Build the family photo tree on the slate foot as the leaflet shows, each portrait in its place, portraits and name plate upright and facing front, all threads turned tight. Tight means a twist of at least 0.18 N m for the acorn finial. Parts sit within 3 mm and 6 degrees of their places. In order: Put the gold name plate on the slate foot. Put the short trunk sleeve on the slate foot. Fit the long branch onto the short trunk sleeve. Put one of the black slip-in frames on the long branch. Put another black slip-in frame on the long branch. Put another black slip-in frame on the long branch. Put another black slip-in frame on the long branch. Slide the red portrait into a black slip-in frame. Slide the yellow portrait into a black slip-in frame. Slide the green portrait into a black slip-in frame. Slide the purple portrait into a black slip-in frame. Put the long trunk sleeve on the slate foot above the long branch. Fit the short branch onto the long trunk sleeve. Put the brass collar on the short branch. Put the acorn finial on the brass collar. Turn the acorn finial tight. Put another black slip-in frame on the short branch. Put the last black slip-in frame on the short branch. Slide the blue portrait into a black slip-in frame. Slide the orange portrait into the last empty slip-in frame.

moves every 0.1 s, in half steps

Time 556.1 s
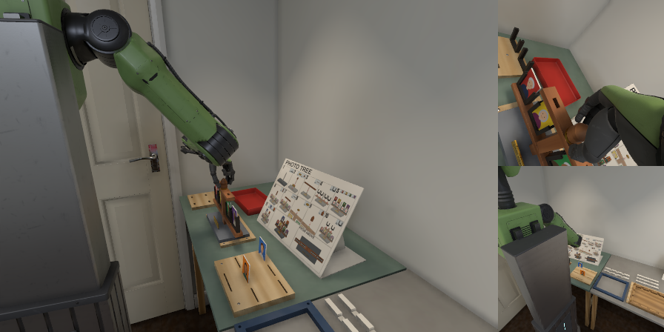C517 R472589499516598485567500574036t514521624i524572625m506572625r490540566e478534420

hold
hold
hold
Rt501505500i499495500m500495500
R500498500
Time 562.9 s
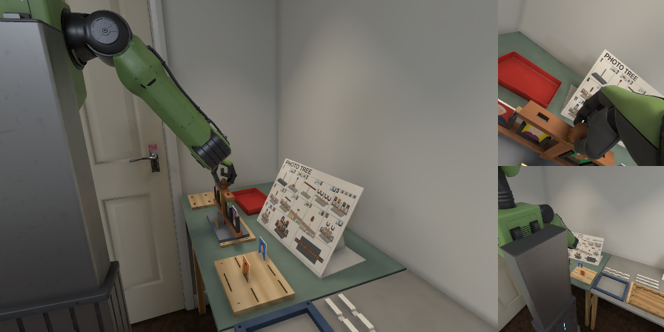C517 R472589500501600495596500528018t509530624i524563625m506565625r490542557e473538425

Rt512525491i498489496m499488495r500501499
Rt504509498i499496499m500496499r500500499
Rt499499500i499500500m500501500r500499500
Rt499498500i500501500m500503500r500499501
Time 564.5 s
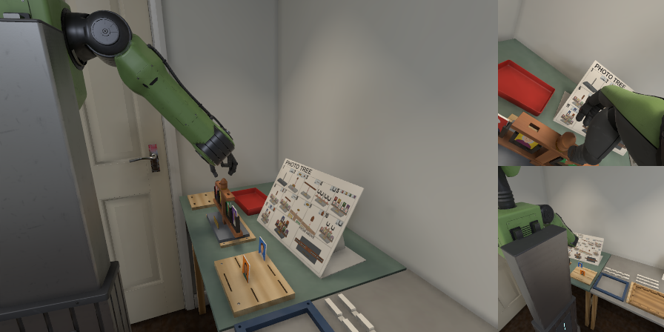C517 R472578500506600494596496528042t515518624i523575625m506576625r490540566e475535427

R497448500503500494500
R499462499504500496500
R500474500503498497500
hold
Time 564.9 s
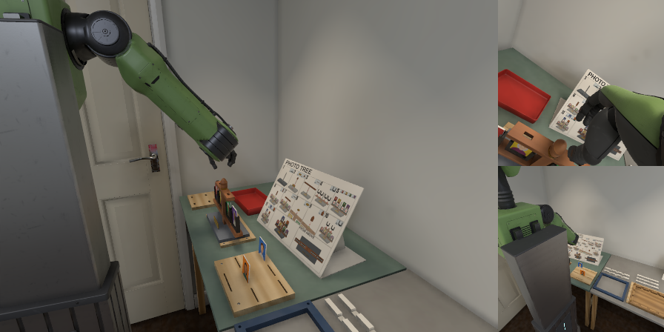C517 R472569500510599497595491528042t515518624i523575625m506576625r490540566e477533429

R500496500
R500500500500500500500
hold
Ri500501500
Rt500497501i500505501m500496498
Rt500488502i497515502m499480487
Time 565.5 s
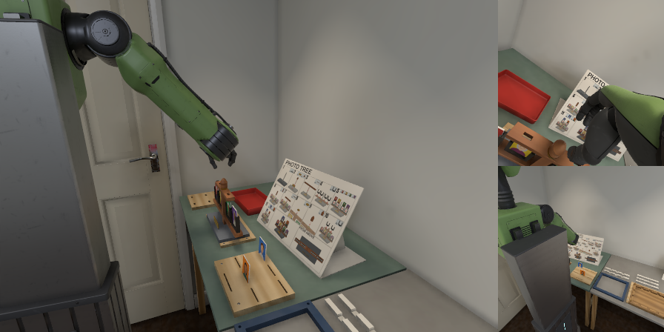C517 R472569500510599497595491528044t515516625i523579626m506572623r490540566e477533429

Rt500478501i495521501m499473471
Rt500475498i494521498m500475457
Rt500482497i494515497m501488469
Rm501496485
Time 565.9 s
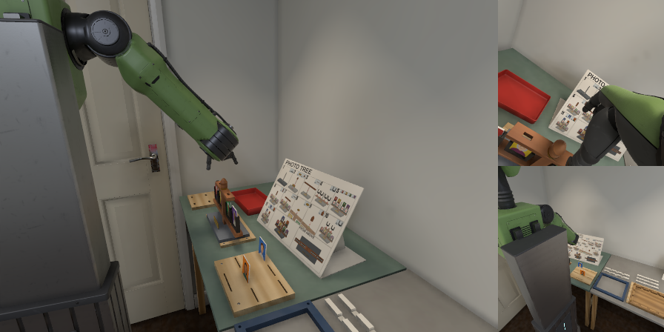C517 R472569500510599497595491528069t515489624i516604624m506543580r490540566e477533429

Rm500499494
Rm500500495
Rt500503501i500496501
Rt500511501i500488501
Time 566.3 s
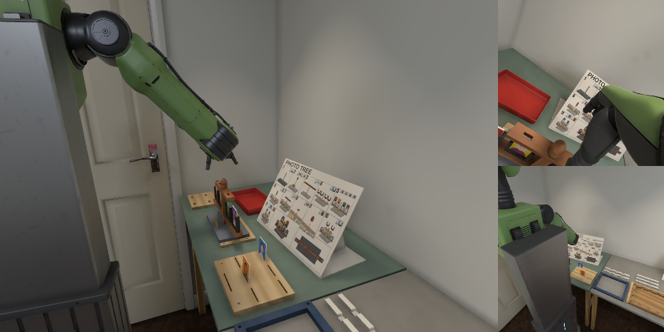C517 R472569500510599497595491528067t515490624i515599626m506543574r490540566e477533429

Ri500489500
Rt500512500i500492499
Rt500511500i500491499
Rt500513500i500488500
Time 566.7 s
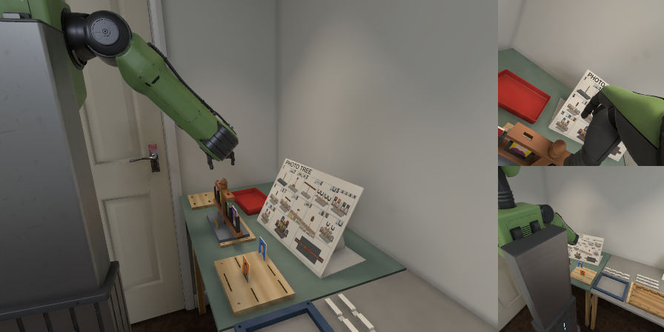C517 R472569500510599497595491528043t515506624i515585625m506543574r490540566e477533429

Rt500513500i500487500
Rt500511500i500488500
Rt500510500i500488500
Rt500509500i500495500
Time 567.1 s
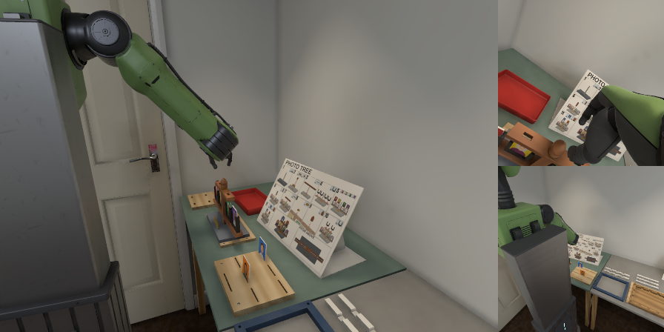C517 R472569500510599497595491528022t515520624i515570625m506543574r490540566e477533429

Rt500509500i500495500
Rt501505499i501492498m500501499
Rt500501500i500497500m500501500
Rt501507499i501493499
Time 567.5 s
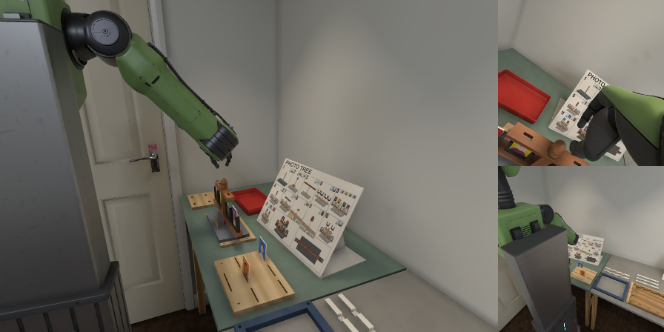C517 R472569500510599497595491528013t515526624i516565625m506544574r490540566e477533429

Rt501518495i502485495m500500498r500500497
Rt500503500i500498500m500500501r499500500
Rt499494501i498508502r500500501
hold
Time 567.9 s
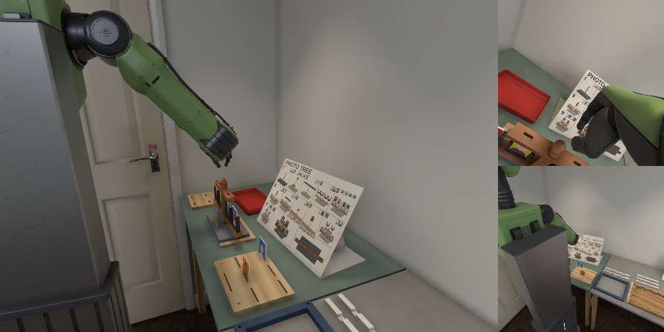C517 R472569500510599497595491528008t515530624i515563625m506544574r490540566e477533429

Ri499506501
hold
hold
B501500501
B509500506
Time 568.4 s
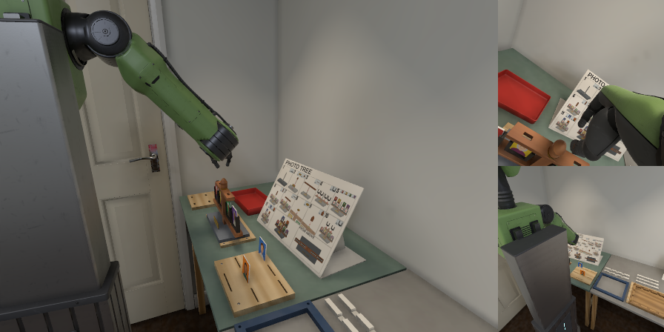C517 R472569500510599497595491529013t515527624i515566625m506544575r490540566e477533429

B524500517
B539501528
R494502514 B549502536
B552502538
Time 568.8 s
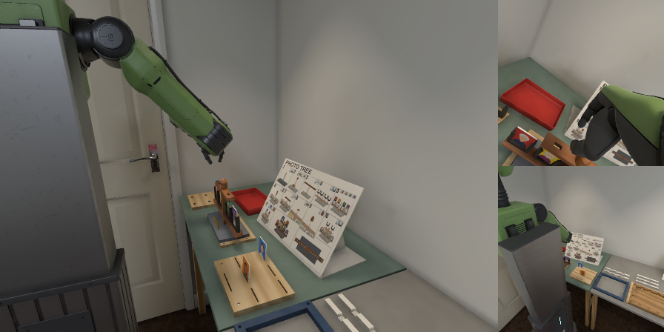C517 R463569515510599498594491534013t515527624i515566625m506544575r490540566e470533450

B548502534
B537501526
B521500514
R505498489
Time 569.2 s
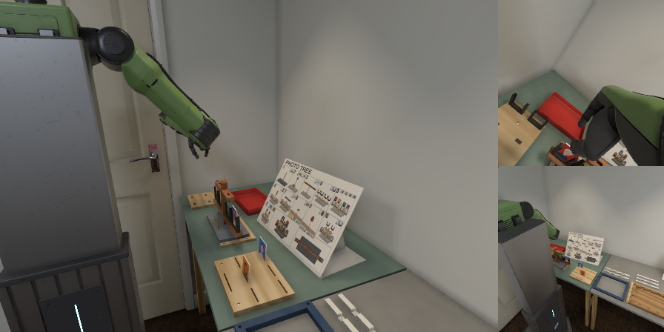C517 R444569542511599498590491543013t515527624i515566625m506544575r490540566e461533472

hold
hold
hold
hold
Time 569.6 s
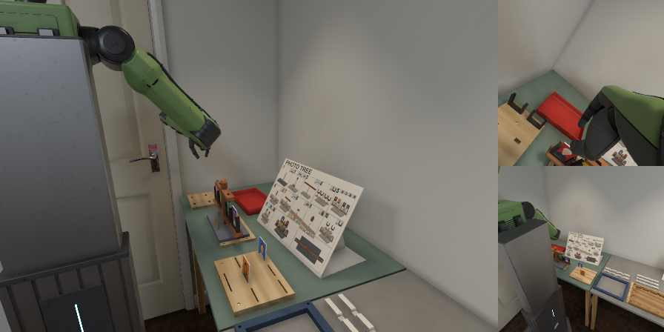C517 R445569540511599499590491542013t515527624i515566625m506544575r490540566e461533471

hold
R502510499e500510500
R502526496e500526500
R500542497e499540498
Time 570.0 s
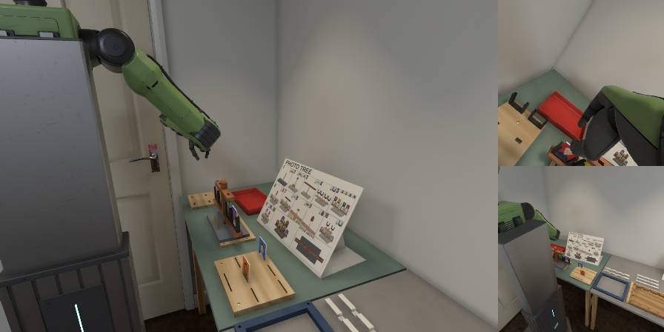C517 R445572540511599498590491543013t515527624i515566625m506544575r490540566e461535471

R498550501e499546498
R497554502e498548497
R498552501e499548498
R499540498e500544503
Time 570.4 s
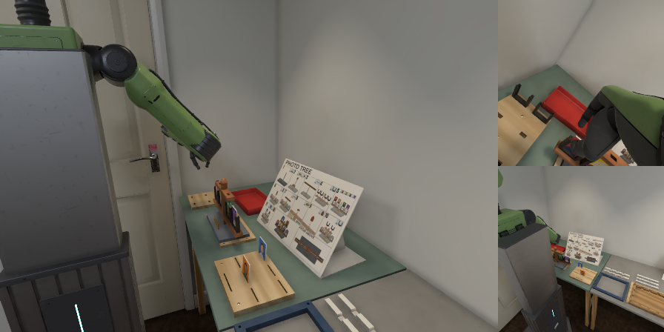C517 R444583541510599498590492543013t515527624i515566625m506544575r490540566e461545471

R499524498e501534504
hold
hold
hold
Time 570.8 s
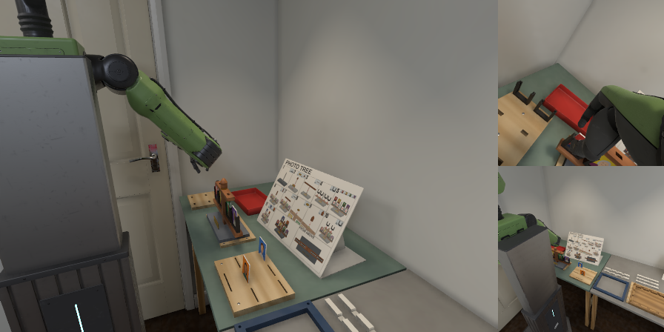C517 R444586541511599498590491543013t515527624i515566625m506544575r490540566e461550471

hold
hold
R499508513497492500500
R500514527494484499500
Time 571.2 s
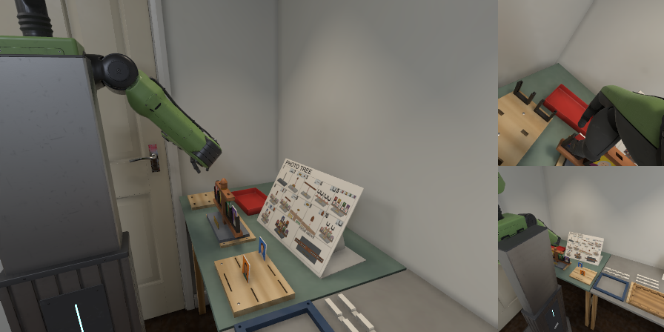C517 R444587541511599498589491545013t515527624i515566625m506544575r490540566e461550472

R500522542492474499500
R501526550489468498500
R501528553489466498500
R502528552490464497500
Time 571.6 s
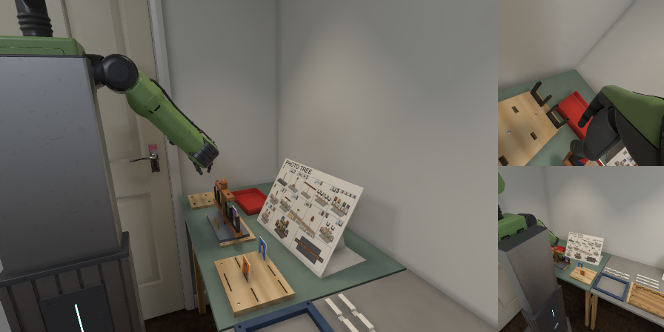C517 R445592551513599492577495563013t515527624i515566625m506544575r490540566e457551475

R504526551492464496500
R504526551491464494500
R503524549493464493500
R504524548494464492500
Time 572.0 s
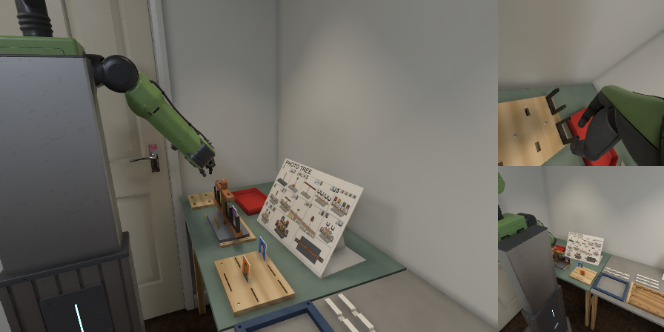C517 R446597562519598490558497581013t515527624i515566625m506544575r490540566e454552479

R506522547494464492500
R507522544496466491500
R507520544496466491500
R507520544496464488500
